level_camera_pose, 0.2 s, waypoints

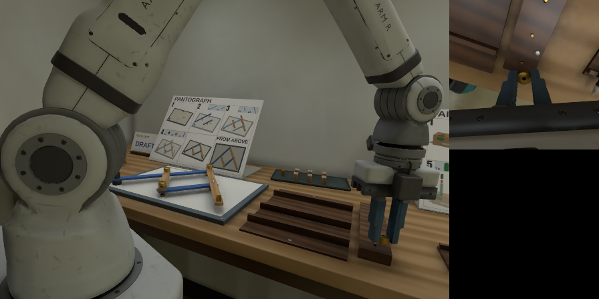R 279 208 415, 0 100 0, 100 0 -4, 19. Camera 1038, 1 18 98, 100 -5 0
R570552354500600500600500496019

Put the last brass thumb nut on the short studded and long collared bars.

R565546358499600500598501518011
